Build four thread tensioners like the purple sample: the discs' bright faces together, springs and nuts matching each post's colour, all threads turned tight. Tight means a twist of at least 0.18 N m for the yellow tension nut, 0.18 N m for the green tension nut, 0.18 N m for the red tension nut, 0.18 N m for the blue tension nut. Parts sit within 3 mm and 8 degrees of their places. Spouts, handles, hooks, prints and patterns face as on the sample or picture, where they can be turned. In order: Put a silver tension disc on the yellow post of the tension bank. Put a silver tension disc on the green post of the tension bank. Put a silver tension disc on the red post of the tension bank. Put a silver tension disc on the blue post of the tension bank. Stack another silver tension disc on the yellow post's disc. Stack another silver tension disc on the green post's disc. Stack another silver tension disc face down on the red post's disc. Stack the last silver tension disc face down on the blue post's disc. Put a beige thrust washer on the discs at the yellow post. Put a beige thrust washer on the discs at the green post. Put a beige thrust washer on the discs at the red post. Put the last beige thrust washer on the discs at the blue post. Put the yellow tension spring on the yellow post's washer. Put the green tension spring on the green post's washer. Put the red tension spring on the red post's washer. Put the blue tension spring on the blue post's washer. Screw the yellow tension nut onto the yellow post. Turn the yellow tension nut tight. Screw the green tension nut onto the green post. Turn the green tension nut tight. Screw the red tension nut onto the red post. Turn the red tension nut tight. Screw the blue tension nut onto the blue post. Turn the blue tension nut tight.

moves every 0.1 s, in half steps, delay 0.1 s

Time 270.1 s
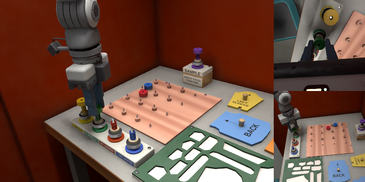C527 R469577379499600499539501592026e457438334

hold
hold
R498498500500502500511
hold
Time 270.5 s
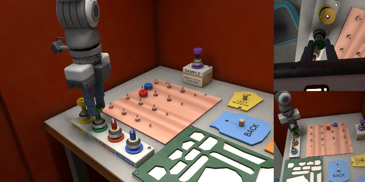C527 R469577379499600499543501590026e457438334

hold
R500500500
R502498500
R502488502500498500500
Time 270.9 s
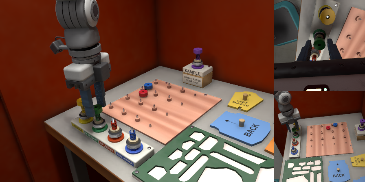C527 R468577379499600499544501590037e457438334

R503478505500492500500
R515476521500480500500
R525478540500468500500
R531490549500464500500
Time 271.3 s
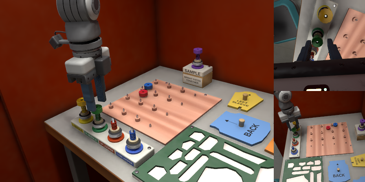C527 R471573382499600499534501594037e458437332

R533502550502464500500
R533508550502462500500
R531510550500462500500
R531510550500464500500
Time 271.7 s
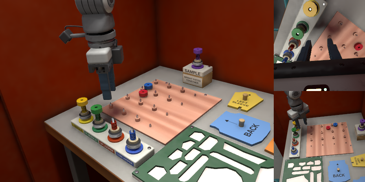C527 R478573393499600500506500600037e462443339

R533510550500464500500
R533510550502462500500
R531510550502462500500
R531510550502464498500
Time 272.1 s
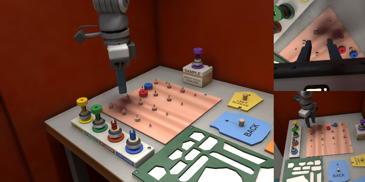C527 R485575405499600500477500597037e466449345

R533510550500464498500
R533512550500464500500
R531514549500464500500
R529520547502462500500
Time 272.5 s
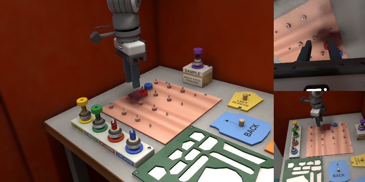C527 R492578416499600500452500587037e470458352

R525526542502464500500
R518528527500474500500
R509526512500484500500
R502514502
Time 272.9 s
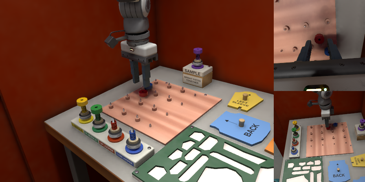C527 R497584423499600500433500574037e472466357

R500504500502498500500
hold
hold
R500504500
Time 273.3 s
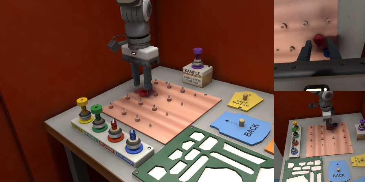C527 R497585424499600500431499572037e473466357

R502512498
R502520498
R500526500
R500522500
